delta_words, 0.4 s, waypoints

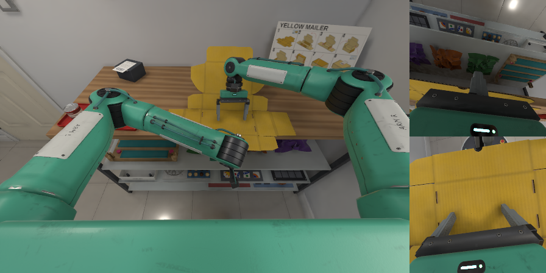R 122 478 482, 1 90 -43, -100 0 -2, 110. L 70 516 306, -1 88 47, -100 -1 -1, 0. Base. Head 0 52. Camera 1356, 0 79 61, 100 0 0

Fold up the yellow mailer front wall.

R left 1 down 8 tipaway 0 open 1 L right 2 up 21 away 10 tipaway 0 open 1 B500500501 E496499
